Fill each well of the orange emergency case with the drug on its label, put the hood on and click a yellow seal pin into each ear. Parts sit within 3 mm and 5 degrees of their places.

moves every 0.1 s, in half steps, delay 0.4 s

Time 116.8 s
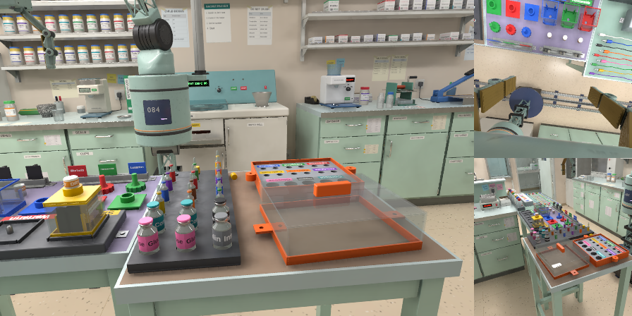C516 R338495476500600500400500490176e367321547

hold
B500505500
B500517500
B500532500
B501545500
B501552500
B500552500
B500544500
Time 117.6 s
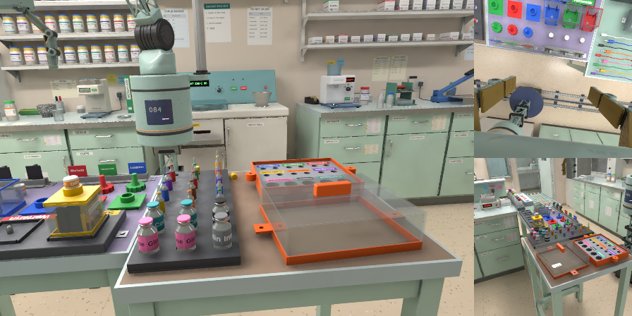C516 R341496476501600500400501491176e369321547

B501530500
hold
hold
hold
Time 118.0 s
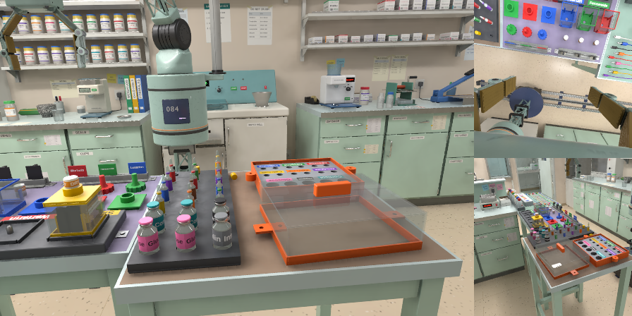C516 R362495478500600500400500490176e389321549

hold
hold
hold
hold
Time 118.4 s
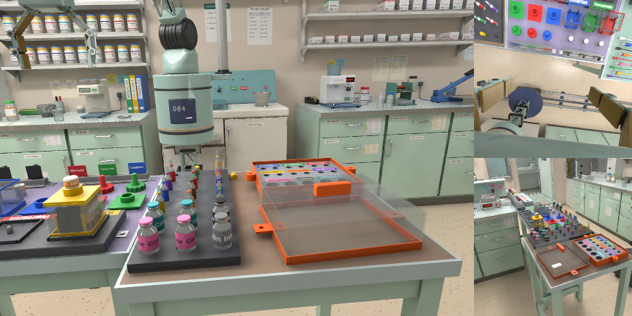C516 R367495478499600500400499491176e397321549

R511504494500496500460
R523510488500490500460
R544522475500480500460
R562532465500472500460
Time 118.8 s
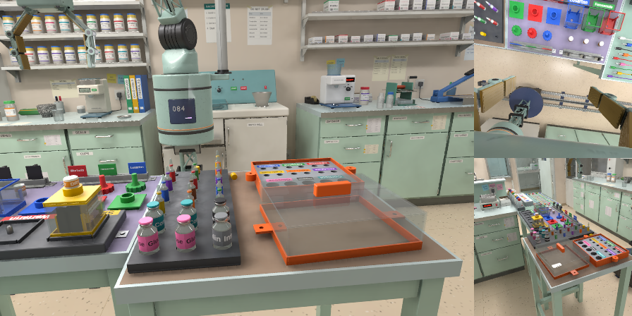C516 R367495478500600500400500490176e396321549

R579538458500466500460
R590542454500464500460
R593542451497462499460
R593544451497460499460
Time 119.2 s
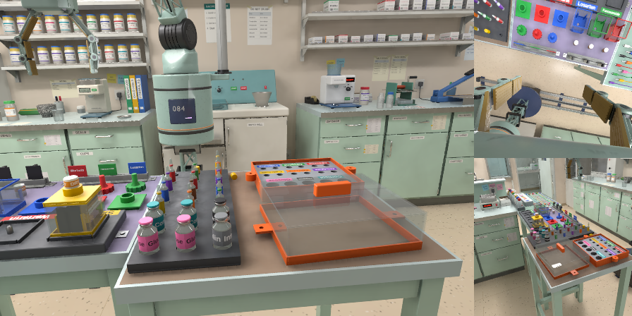C516 R375499474500600500402500478140e400323544

R591544451499460498460
R591544451499462496460
R591544449497462497460
R592544453497460497473
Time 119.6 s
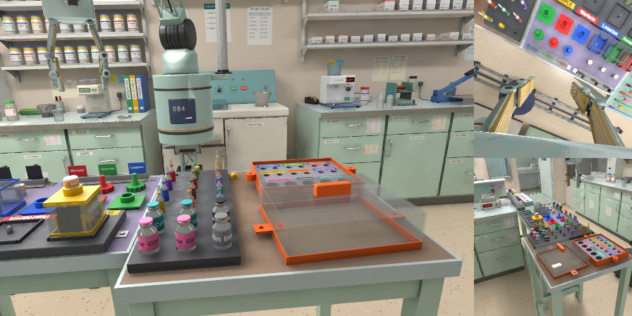C516 R391507465499600501410499456090e407328536

R593544451497460497500
R591544451499462496500
R591544449497462497500
R593544451497460497500
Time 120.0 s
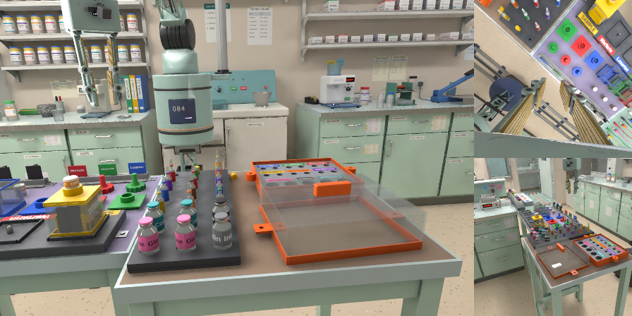C516 R410516455499600501426500433032e417335525

R593544451497460497500
R591544449497462497500
R591544449497462497500
R591544451497460497500
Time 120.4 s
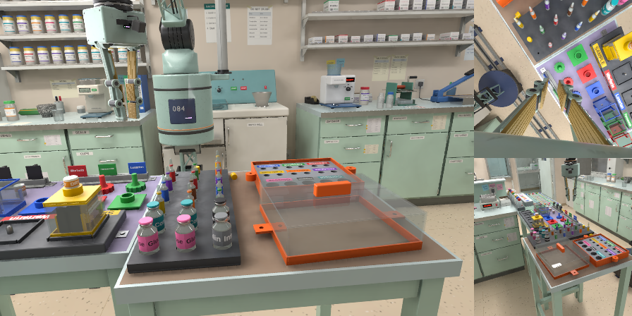C516 R428525445499600501447500415027e428344515

R591544451497460497500
R590544452497462497500
R584542454497464497500
R573536459497468499500
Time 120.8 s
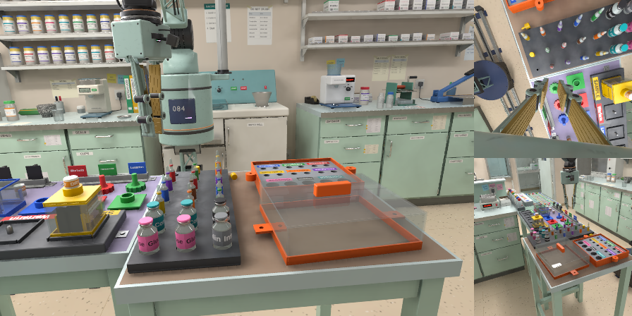C516 R449535433499600501476501403027e443357504

R553524470497476497500
R534516481497486497500
R514508491497494497500
hold
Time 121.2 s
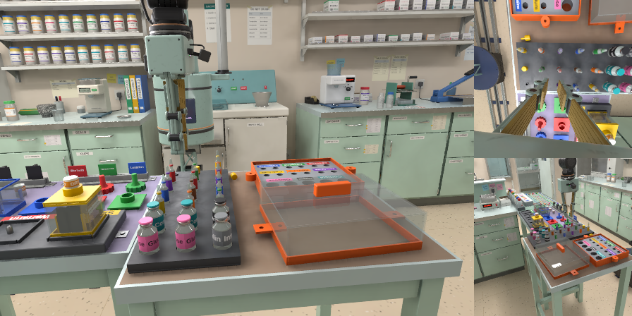C516 R467543424499600502502502400027e454368497

hold
hold
R499500498
hold
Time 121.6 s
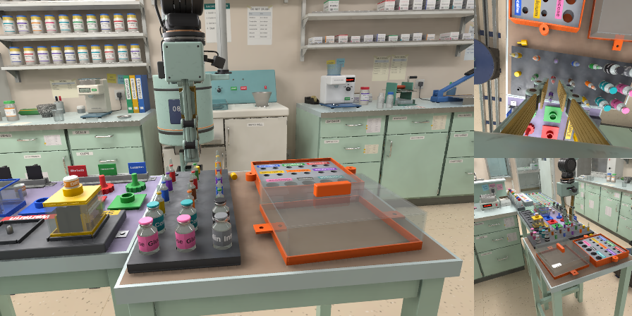C516 R471546421499600501509501400027e457371495

R500504500
R500514500
R500530500
R500546500
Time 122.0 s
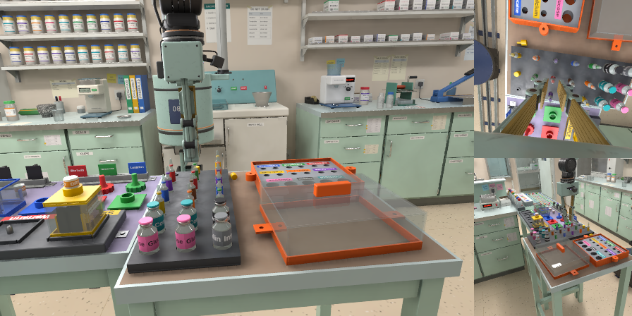C516 R471546421500600500509500400027e456370496

R500556500
R500560500
R500554500
R500538500
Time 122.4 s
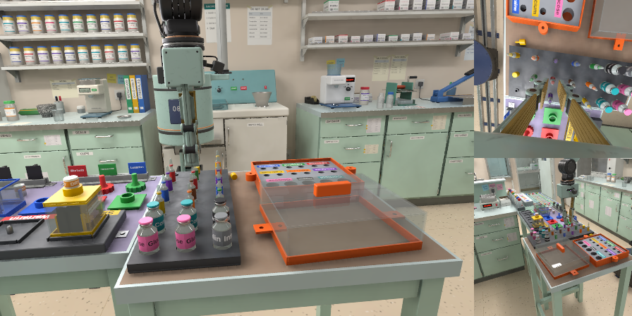C516 R471550421500600500508500400027e457372494

R500520500
hold
R500502500
hold
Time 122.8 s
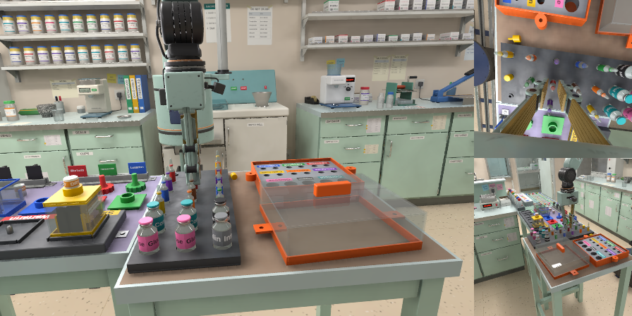C516 R471562421500600501508501400027e458382489

R500500500500500500485
hold
hold
hold
hold
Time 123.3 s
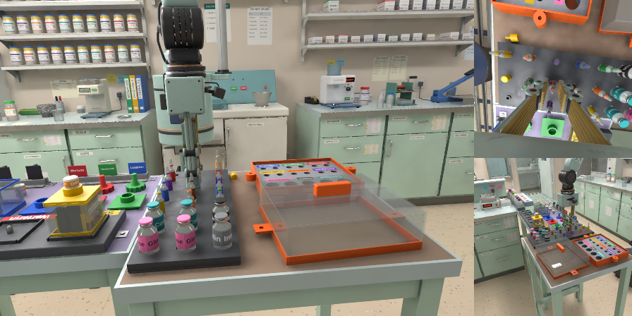C516 R471563421500600500508500400027e458382489

hold
R500494500
R500482500500500500496
R500460500
